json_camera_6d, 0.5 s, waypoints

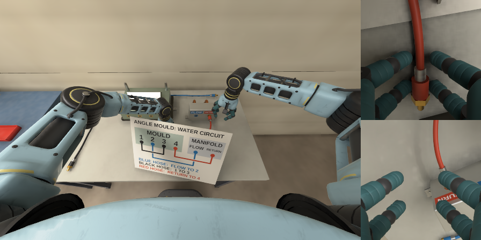R 218 -31 636, 0 56 83, -91 -34 23, 35, tips 19 -25 131, 19 26 131, -19 26 131, -19 -26 131. L -84 62 756, 0 57 82, -93 -30 20, 16, tips 19 16 131, 19 -17 131, -19 -17 131, -19 16 132. Base. Head 0 56. Camera 1528, 0 -56 -83
{"right": {"position": [0.218, -0.031, 0.636], "rotation": [-0.410, 0.755, -0.512, -0.912, -0.341, 0.228], "gripper": 0.035, "thumb": [0.019, -0.025, 0.131], "index": [0.019, 0.026, 0.131], "middle": [-0.019, 0.026, 0.131], "ring": [-0.019, -0.026, 0.131]}, "left": {"position": [-0.084, 0.062, 0.756], "rotation": [-0.360, 0.765, -0.534, -0.933, -0.299, 0.202], "gripper": 0.016, "thumb": [0.019, 0.016, 0.131], "index": [0.019, -0.017, 0.131], "middle": [-0.019, -0.017, 0.131], "ring": [-0.019, 0.016, 0.132]}, "base": [0.000, 0.000, 0.000], "head": [0.000, 0.976]}

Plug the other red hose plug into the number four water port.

{"right": {"position": [0.218, -0.030, 0.636], "rotation": [-0.410, 0.755, -0.512, -0.912, -0.342, 0.228], "gripper": 0.035, "thumb": [0.019, -0.025, 0.131], "index": [0.019, 0.026, 0.131], "middle": [-0.019, 0.025, 0.131], "ring": [-0.019, -0.026, 0.131]}, "left": {"position": [-0.084, 0.062, 0.757], "rotation": [-0.362, 0.765, -0.533, -0.932, -0.301, 0.201], "gripper": 0.000, "thumb": [0.019, 0.007, 0.131], "index": [0.019, -0.009, 0.131], "middle": [-0.019, -0.017, 0.130], "ring": [-0.019, 0.016, 0.131]}, "base": [0.000, 0.000, 0.000], "head": [-0.001, 0.974]}
